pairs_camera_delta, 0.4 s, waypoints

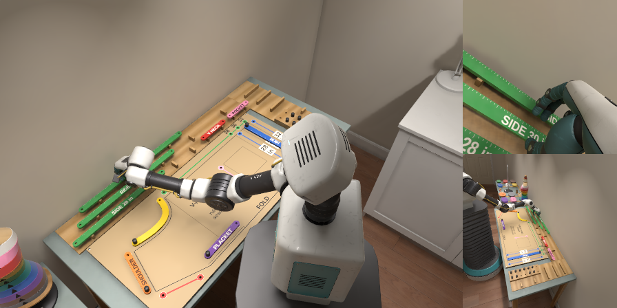R -397 100 1511, -3 65 76, -78 -49 39, 33, tips 15 23 124, 24 71 125, 6 71 125, -10 40 66, -21 39 60. Base. Camera 1248, 0 -66 -75

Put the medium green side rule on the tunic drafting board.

position x=+1 y=+18 z=+22 rotation rx=+0.4 ry=-0.3 rz=+0.3 grip=+1 thumb thumb_x=+0 thumb_y=+0 thumb_z=+0 index index_x=+0 index_y=+1 index_z=+0 middle middle_x=+0 middle_y=+0 middle_z=+0 ring ring_x=+0 ring_y=+0 ring_z=+0 little little_x=+0 little_y=+0 little_z=+0 | base forward=+0 left=+0 turn_left=+0.0
